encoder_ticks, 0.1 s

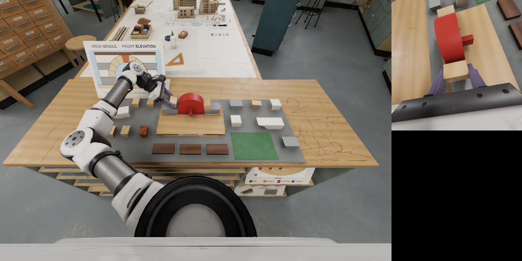R joints -62 80 87 73 61 83 82, 799 117 96, 1 -64 -77, -100 1 -1, 49. Torso joints 633. Base. Head 0 55. Camera 242 0 634, 57 0 -82, 0 -100 0
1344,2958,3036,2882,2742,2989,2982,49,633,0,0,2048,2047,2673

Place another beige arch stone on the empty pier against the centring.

1343,2957,3037,2885,2744,2987,2981,40,633,0,0,2048,2048,2673
